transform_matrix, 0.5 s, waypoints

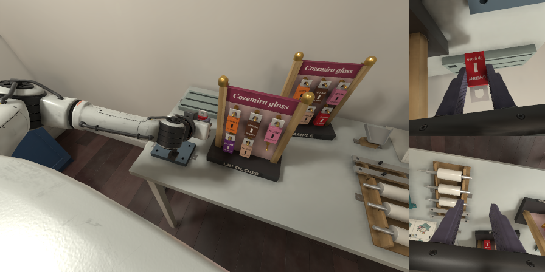R 406 -289 315, 26 4 -97, -14 99 0, 46. L 566 271 88, 81 11 -57, -14 99 0, 33. Base. Head 28 49. Camera 139 37 559, 58 31 -75, 47 -88 0
right matrix: -0.956 -0.143 0.256 0.406 -0.138 0.990 0.037 -0.289 -0.258 0.000 -0.966 0.315; gripper: 0.046
left matrix: -0.565 -0.135 0.814 0.566 -0.079 0.991 0.109 0.271 -0.821 -0.002 -0.571 0.088; gripper: 0.033
base: 0.000 0.000 0.000
head: 0.488 0.854

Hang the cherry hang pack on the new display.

left matrix: -0.565 -0.136 0.814 0.562 -0.078 0.991 0.111 0.273 -0.821 -0.001 -0.571 0.206; gripper: 0.031
